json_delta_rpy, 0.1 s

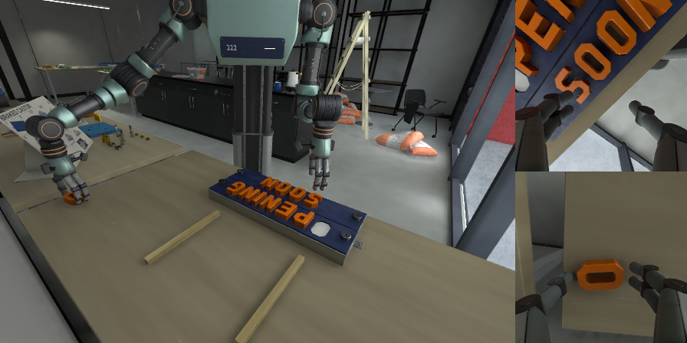R 415 -597 25, 1 1 -100, 41 91 1, 80, tips 0 -50 146, 12 48 146, -12 48 147. L 393 222 106, 0 0 -100, -100 -5 0, 79, tips 0 49 145, 12 -48 147, -12 -47 146. Base. Camera 1069 30 479, -89 0 -46, -1 100 3

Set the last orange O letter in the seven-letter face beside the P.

{"right": {"position": {"x": -0.4, "y": 0.1, "z": 0.7}, "rotation": {"roll": 0.0, "pitch": 0.0, "yaw": 0.2}, "grip": 0.56, "thumb": {"thumb_x": 0.0, "thumb_y": 2.4, "thumb_z": 0.0}, "index": {"index_x": 0.0, "index_y": -2.6, "index_z": 0.0}, "middle": {"middle_x": 0.0, "middle_y": -2.7, "middle_z": 0.0}}}
